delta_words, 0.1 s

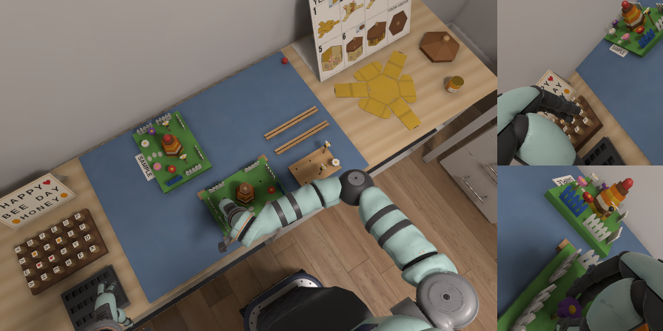R -61 1036 197, 2 100 -3, -51 4 86, 19, tips 13 23 105, 20 55 106, 6 54 106. L -293 847 -46, 0 100 0, 53 0 -85, 81, tips 13 10 103, 18 -89 104, 3 -89 105. Base. Camera 1098, 0 95 32, 100 0 0

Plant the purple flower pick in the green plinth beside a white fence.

R right 0 open 1t500499500i500501500m500501500
